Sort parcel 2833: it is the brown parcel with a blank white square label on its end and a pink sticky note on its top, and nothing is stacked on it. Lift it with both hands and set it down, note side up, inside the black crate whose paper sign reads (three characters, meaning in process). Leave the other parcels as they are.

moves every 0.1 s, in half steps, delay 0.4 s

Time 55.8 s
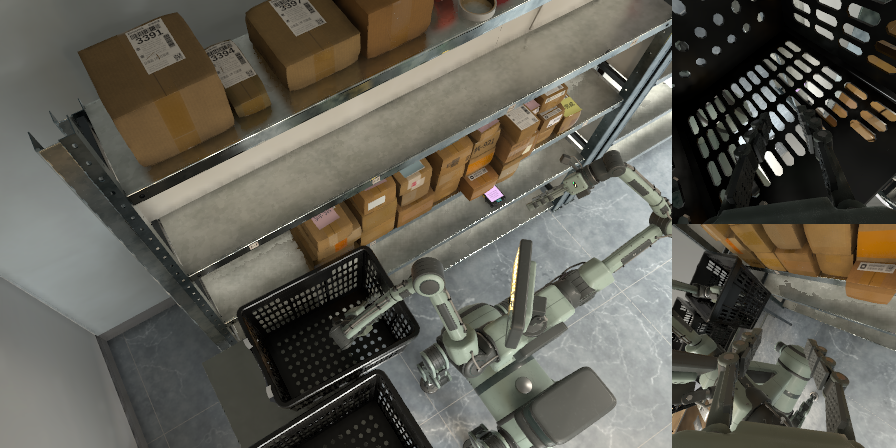C562 R642864457422561486540567562052e749886449 L520925397547562563463449578026e551834384

R477502483491482558500 L487454491506498507500e519482477
R473498484492482560500e462624505 L486450493508498508500e522480472
R467492481492482560500e431632523 L486444495508498508500e523482476
R449482477492480553500e400616547 L487440497510498508500e525482477
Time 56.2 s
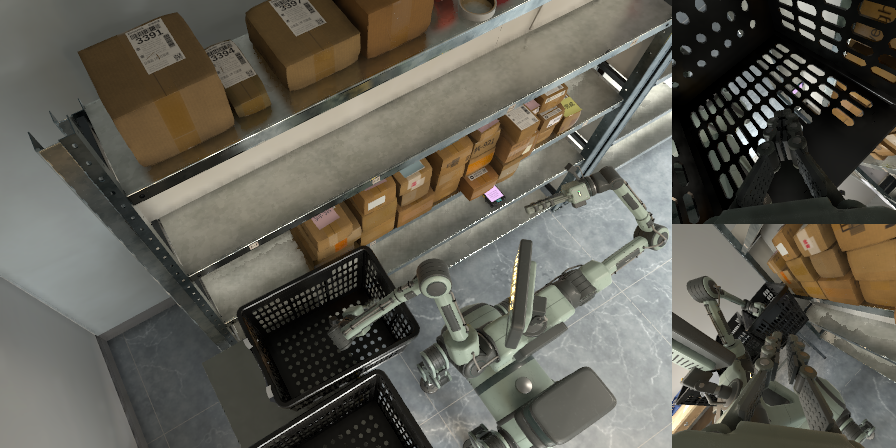C562 R639867453406520471498579561000e750918451 L517917395544562565464446576000e555831382

R432472473494480545500e370592567 L487436499512496507500e525482475
R417464471500484527500e368542582 L490436500514496505500e525484475
R411460472506490509500e392482588 L491436504514496507500e523486476
R408458479509496494500e426428584 L491436506516498508500
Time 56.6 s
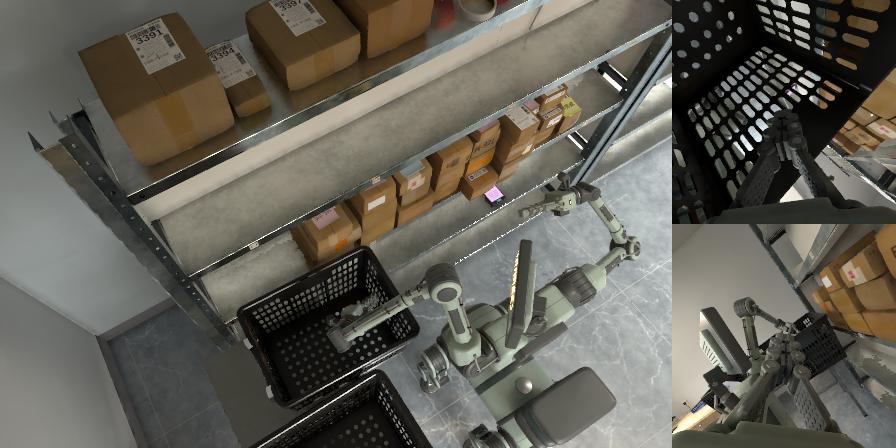C562 R630865449412476458455572553000e735945456 L514905394538561569467439572000e561827376

R408456485508498484500 L492436508516498508500
R407460490509502477500 L490436511516496508500
R407464492510506475500 L490438517516496508500
R406466494507510471500 L487440524517498510500
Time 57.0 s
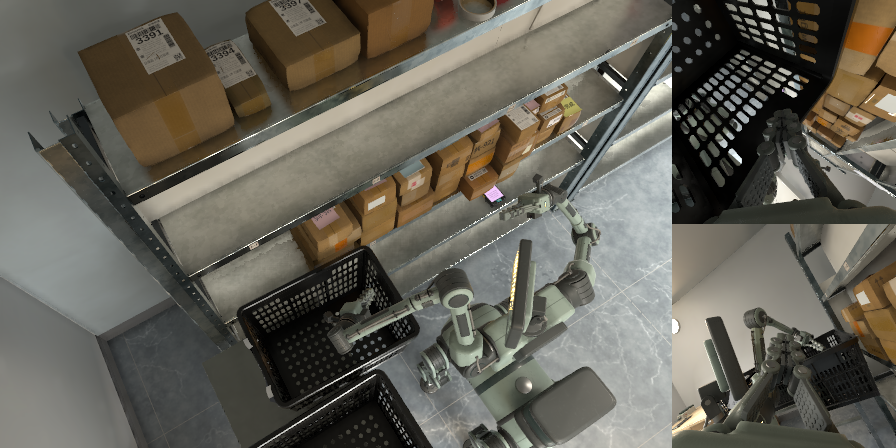C562 R611856443420468449442565549000e710944475 L512890395533555577469430564000e566824371

R403468497507518469500 L484442529517496510500e515494486
R402474501510530467500 L482450535517496510500e514494490
R405478507512540466500 L483454541517496512500e512498497
R414486519520546471500 L480456546517496512500e511500502
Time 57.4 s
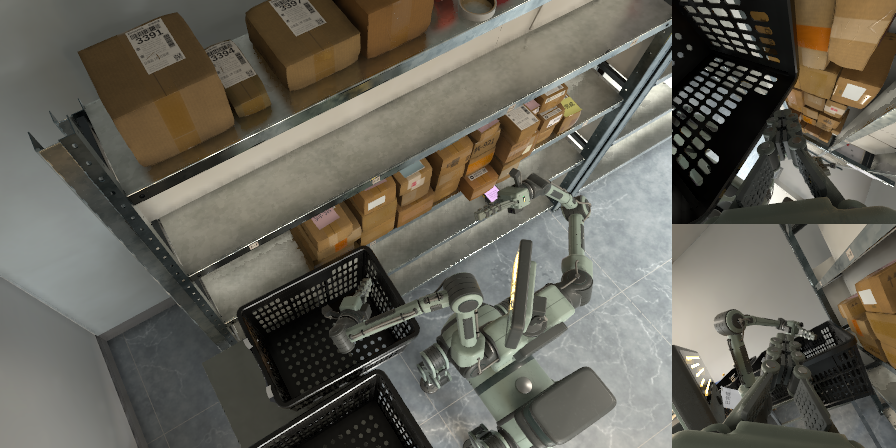C562 R590847439416487448455571555000e697918488 L509876398527547584473420554000e571822369

R425494529527552475500 L481458548519496512500e507500502
R439502537530554480500 L482460552521494511500e507498504
R454508540535552485500 L484462551521494511500e506500509
R464510548541550490500 L486464553522496513500e503508530
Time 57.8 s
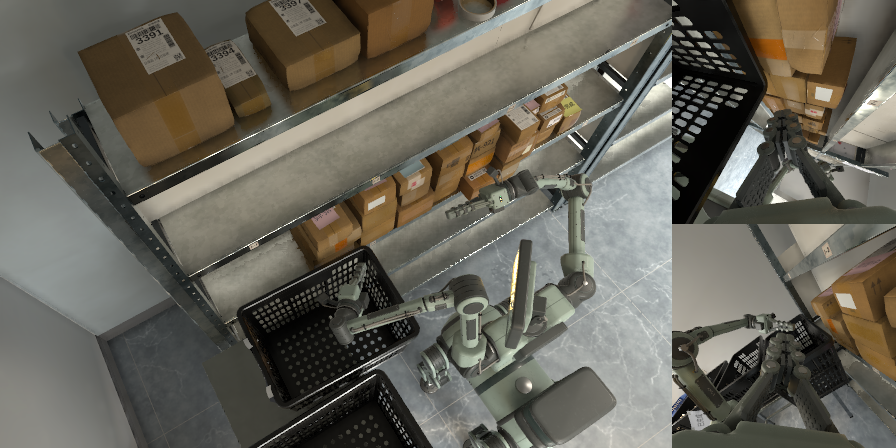C562 R568843439406513470487570570000e688886488 L505865407521539590479412543000e574821368

R470510553544548493500 L487468555524496513500e503512538
R473512558549542496500 L488472559523494511500e504508526
R479512557551536500500 L489474556521496511500
R485510549543526500500 L493480547516496508500
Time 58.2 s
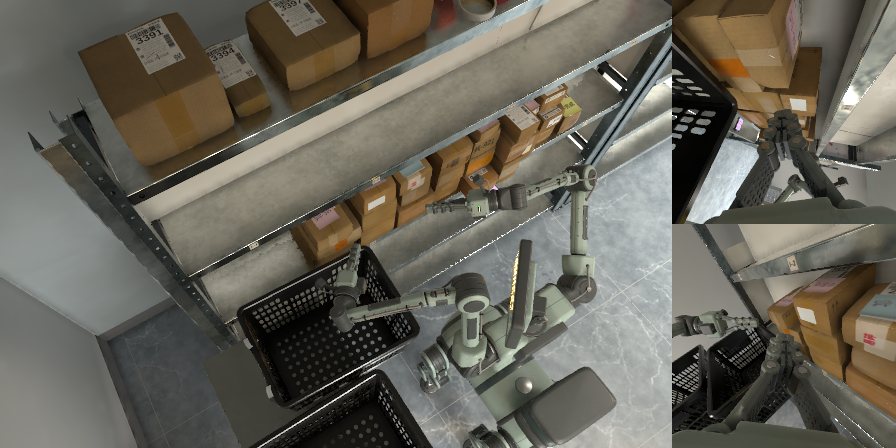C562 R556846446404527511523548585000e681864480 L502857419515525596486405527000e575822371

R490506535531516499500 L494488534512496505500
R496502519516508500500 L498494517
L501498504502500501500
R503498503500502500500
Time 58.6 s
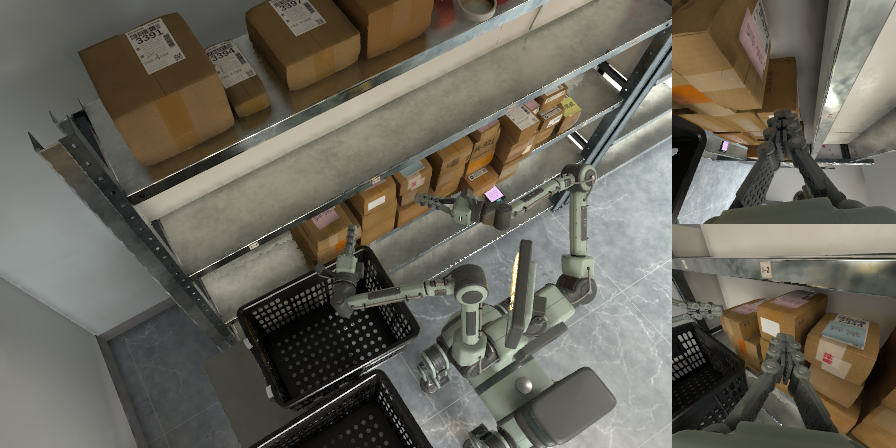C562 R551849456412519543546516588000e674856475 L499851431510511599493401512000e575823376

hold
R499500502 L500502502
R493502512500502500500 L501504512
R489504521 L502504526
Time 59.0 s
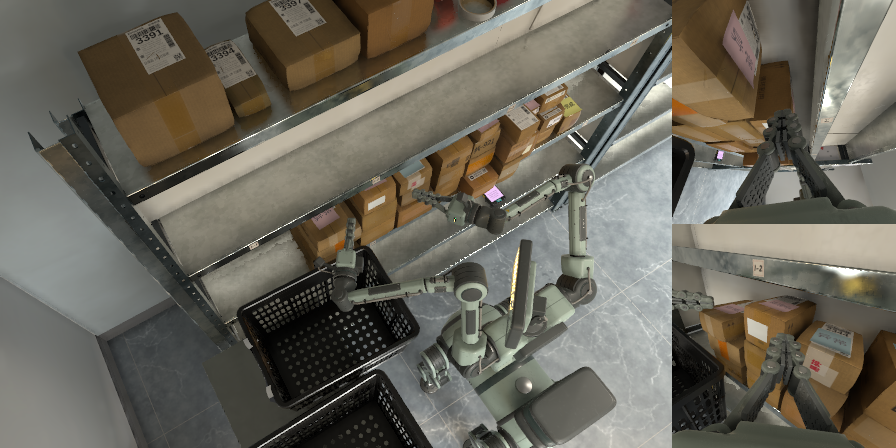C562 R550849458413516547549509587000e674855475 L499850433510509599495401509000e575824377

R485506524500502500500 L504506534500502500500
R485504524500502502500 L506506534
R485504522 L503506530e504510526
R485506524500502500500 L505504530e505516538
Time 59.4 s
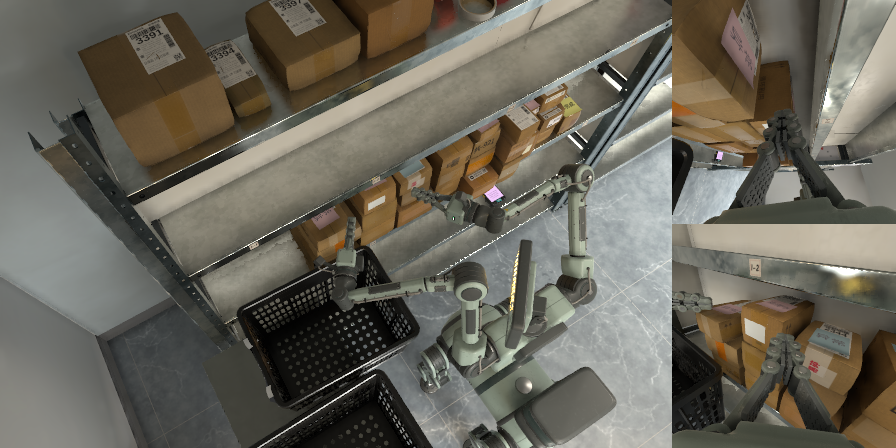C562 R549850461414516548550509586000e673856475 L499851436510508599495401509000e576824378

R484506527 L507504535e506514534
R482504527 L507504535
R481502525 L508504531
R484504520 L507504527
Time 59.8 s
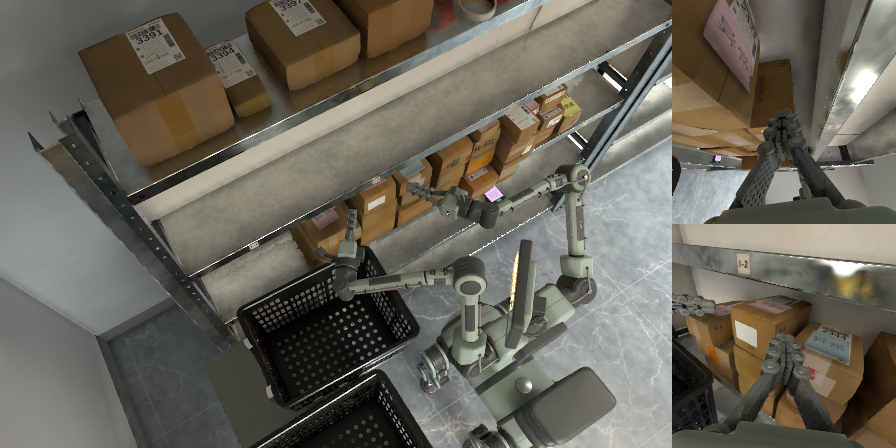C562 R545851466414515549551509586000e671858476 L500852443511509599495401509000e577827384

R488502517 L503504522
R491502513 L502502516
R496500507 L502500508
R499500502
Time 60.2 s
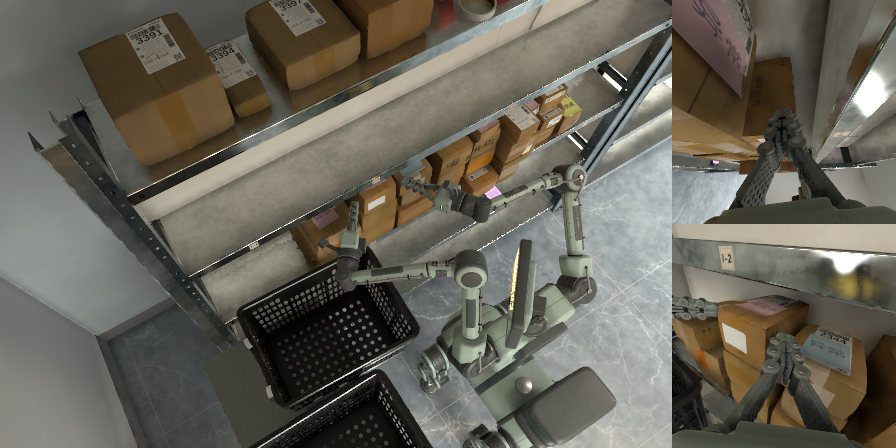C562 R541852472415516550551509585000e669860477 L502853451511508599495401509000e578828388

L500500500
hold
hold
R495500497 L505500503
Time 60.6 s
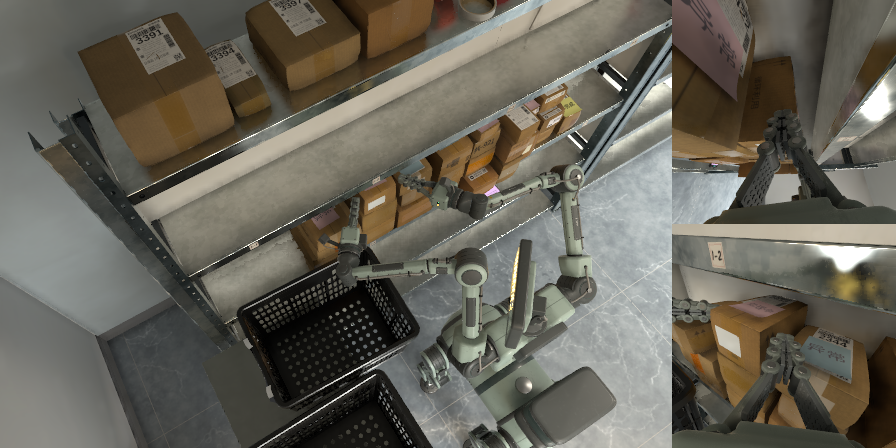C562 R540852473414515549551509585000e668861478 L502853453511508599495401509000e579829389

R490500494 L509500504
R490500494 L512500505
R493500496 L510500506
R493500498 L510500506500502500500
R493500496 L510500506
R490500494 L510500506
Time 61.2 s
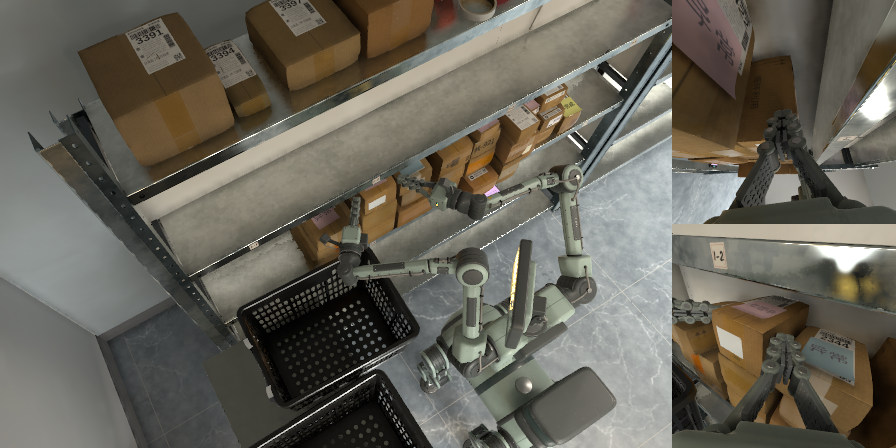C562 R539852473414515549551509585000e666860477 L503853453510508599495401509000e580829390

R490500492 L510500508
hold
hold
R491500490 L510500506
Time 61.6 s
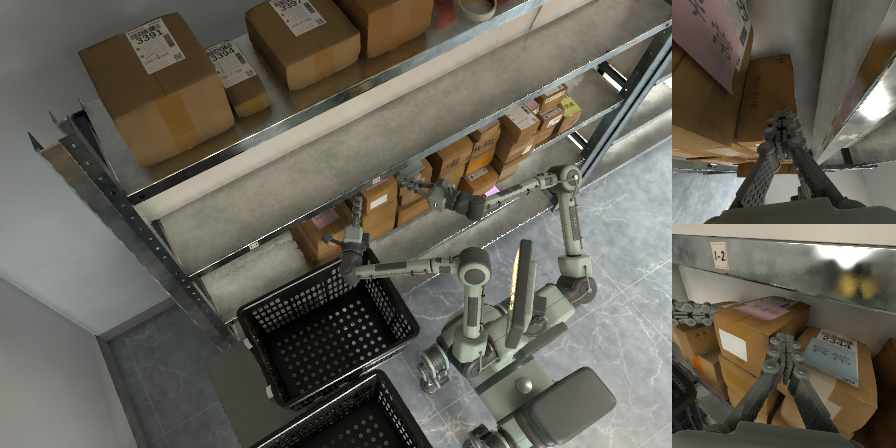C562 R538852473415516550552509585000e665860477 L504853454510508599495401509000e581829390

R490500478 L510500498
R489500462500498502500 L509498485500506500500
R488500443499498502500 L506498474498510500500
R488500433499496504500 L502498467499510502500
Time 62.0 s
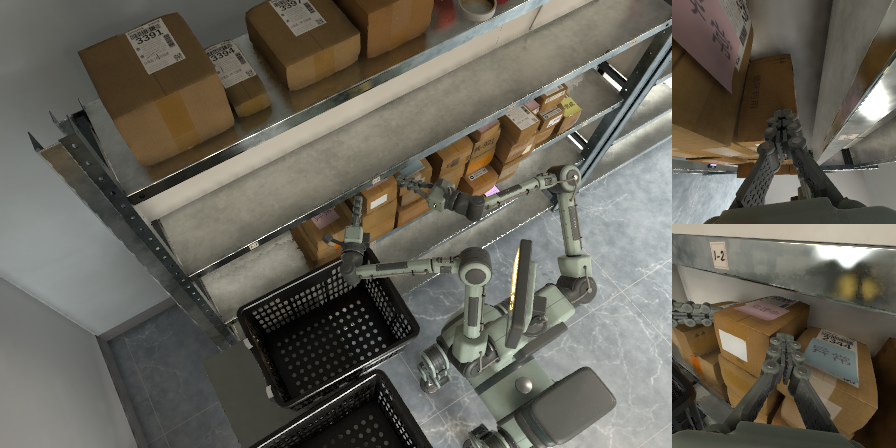C562 R538852473415516551552509585000e665860477 L504853454510508599495401509000e581829390

R491500430499496504500 L502498465500510502500
R492500434 L504498466500512502500
R491500445500496502500 L504498472
R490500459 L504498483500508500500
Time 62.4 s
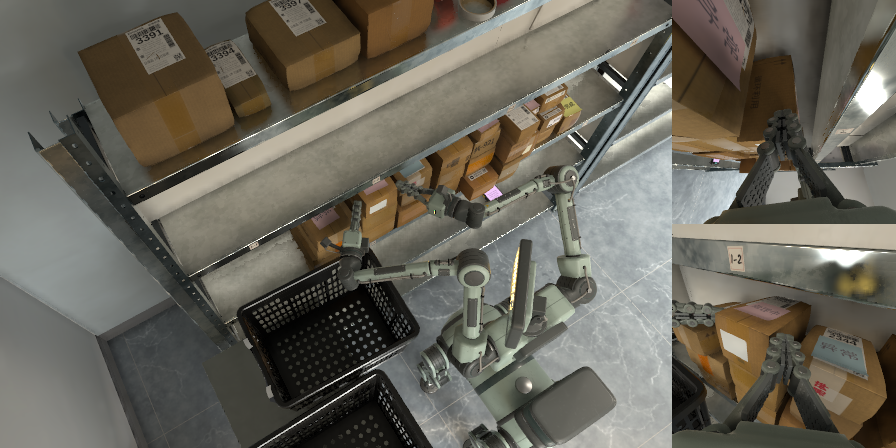C562 R538852464416515552553511584000e662858475 L503853447512509599495401510000e579828387

R492500475499496502500 L509498494
hold
L511498503
hold
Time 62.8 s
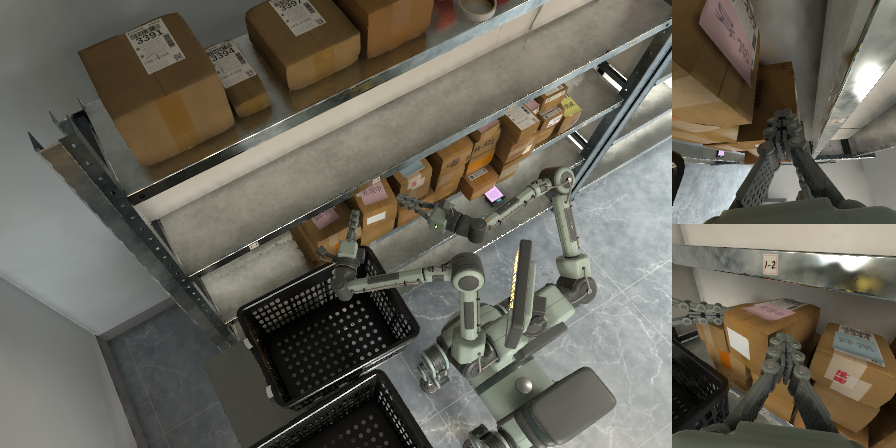C562 R538852454415514552553512584000e657856472 L502853441516510598497401510000e575827385

R494500493 L509498504
R503498497 L498498500
R513498501 L490500494502504501540
R513500503 L496514476507504502540
R504502501500500500500 L511530460511506503540
L534536469515508503540
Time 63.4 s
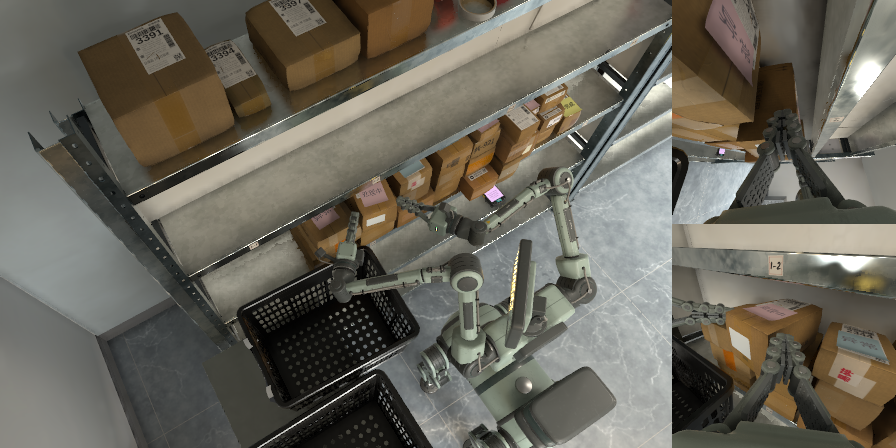C562 R538852453415514551552512584000e658856473 L501853440517510598497401511000e573827384

R500500500 L551534488513508503540e509496494
L539520499507506502540
L519506504500504502540
L508500506498504500540
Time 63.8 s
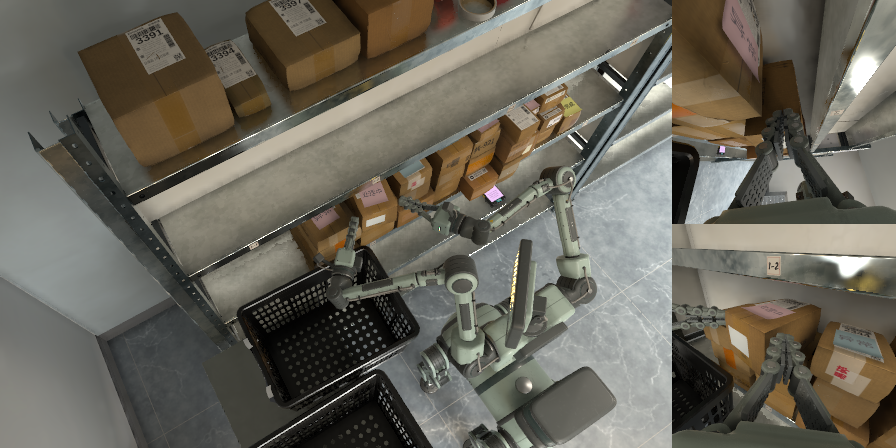C562 R540852453415513550552512585000e659856473 L502856435520505598499400506007e570827383

L506500507498504500540
L505500505500502500540
L505500503500502500540
L502500501
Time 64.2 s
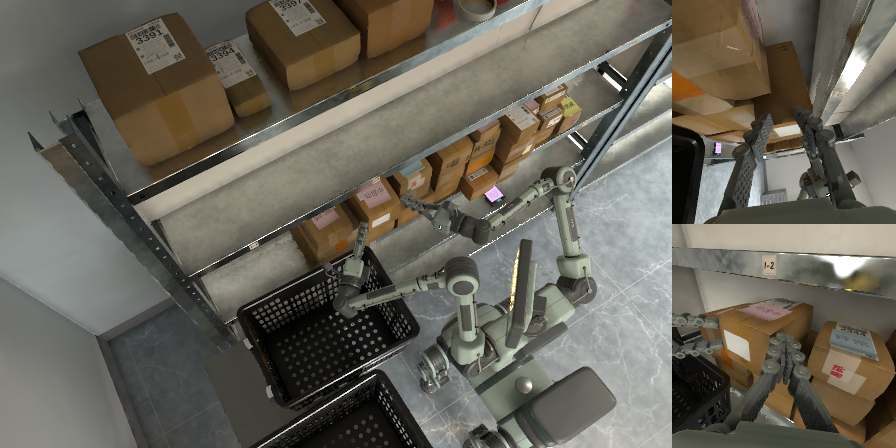C562 R541852454415513551553512584000e660856473 L508861433522499598500400499052e571826382

hold
hold
hold
R500500502500492500500 L514502505500490500500
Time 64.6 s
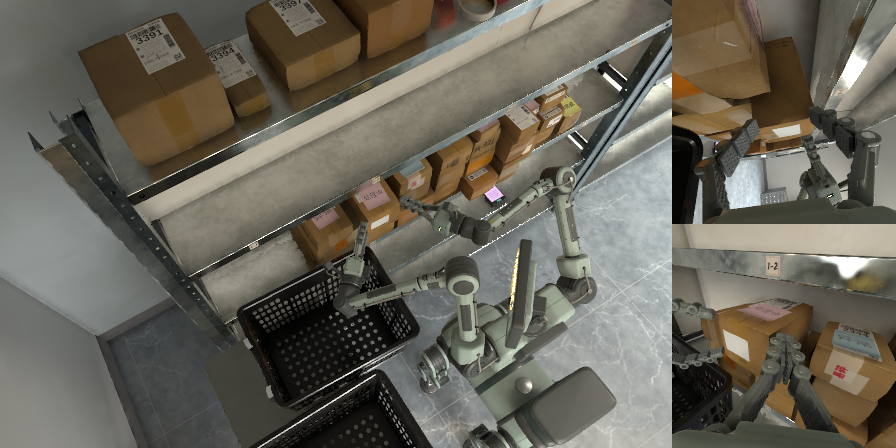C562 R540852453415513551552512585000e659856473 L509861434523499597500400499108e572826382

R499502506500486500500 L526502512498480500500
R504502509500484500500e529518518 L527500524498482500500
R503500505502482500500e530516515 L516502531500490500500
R499502504502482500500 L506504532500496500500
